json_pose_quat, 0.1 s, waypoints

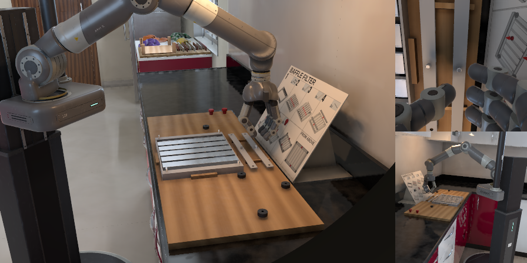R 637 360 98, -1 0 -100, 77 64 -1, 12, tips 0 -19 176, 30 17 178, 0 16 178, -30 17 178. Base. Camera 1110 -828 586, -48 80 -36, 86 50 -3
{"arm": {"position": [0.637, 0.360, 0.098], "rotation": [0.003, -0.426, -0.905, 0.002], "gripper": 0.012, "thumb": [0.000, -0.019, 0.176], "index": [0.030, 0.017, 0.178], "middle": [0.000, 0.016, 0.178], "ring": [-0.030, 0.017, 0.178]}, "base": [0.000, 0.000, 0.000]}

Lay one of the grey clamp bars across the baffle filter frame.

{"arm": {"position": [0.639, 0.361, 0.093], "rotation": [0.000, -0.424, -0.906, 0.001], "thumb": [0.000, -0.019, 0.175], "index": [0.030, 0.016, 0.178], "middle": [0.000, 0.017, 0.178], "ring": [-0.030, 0.015, 0.177]}, "base": [0.001, 0.000, 0.000]}
